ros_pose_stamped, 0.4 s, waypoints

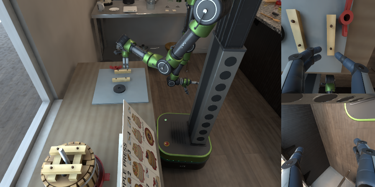R -73 -236 588, -75 -13 -64, 66 -7 -75, 126, tips 0 -75 146, 12 74 147, -12 74 147. L 503 -144 863, -1 1 -100, 5 -100 -1, 34, tips 0 26 145, 12 -25 146, -12 -25 147. Base. Camera 310 998 1604, 6 -74 -67, -100 -7 0
right_pose: {position: {x: -0.0731, y: -0.2360, z: 0.5877}, orientation: {x: -0.643, y: -0.639, z: 0.347, w: 0.241}}
right_gripper: {position: 0.1261}
right_thumb: {thumb_x: 0.0000, thumb_y: -0.0749, thumb_z: 0.1456}
right_index: {index_x: 0.0115, index_y: 0.0737, index_z: 0.1467}
right_middle: {middle_x: -0.0115, middle_y: 0.0737, middle_z: 0.1467}
left_pose: {position: {x: 0.5031, y: -0.1436, z: 0.8631}, orientation: {x: -1.000, y: -0.026, z: 0.003, w: 0.003}}
left_gripper: {position: 0.0340}
left_thumb: {thumb_x: 0.0000, thumb_y: 0.0261, thumb_z: 0.1451}
left_index: {index_x: 0.0115, index_y: -0.0249, index_z: 0.1464}
left_middle: {middle_x: -0.0115, middle_y: -0.0250, middle_z: 0.1468}
base: {forward: 0.0000, left: 0.0000, turn_left: 0.000}

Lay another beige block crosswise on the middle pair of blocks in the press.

right_pose: {position: {x: -0.0727, y: -0.2360, z: 0.5877}, orientation: {x: -0.643, y: -0.639, z: 0.347, w: 0.241}}
right_thumb: {thumb_x: 0.0000, thumb_y: -0.0748, thumb_z: 0.1456}
right_index: {index_x: 0.0115, index_y: 0.0736, index_z: 0.1468}
right_middle: {middle_x: -0.0115, middle_y: 0.0736, middle_z: 0.1468}
left_pose: {position: {x: 0.5033, y: -0.1534, z: 0.8522}, orientation: {x: -0.998, y: -0.061, z: 0.001, w: -0.003}}
left_thumb: {thumb_x: 0.0000, thumb_y: 0.0257, thumb_z: 0.1450}
left_index: {index_x: 0.0115, index_y: -0.0256, index_z: 0.1469}
base: {forward: 0.0000, left: 0.0002, turn_left: 0.000}
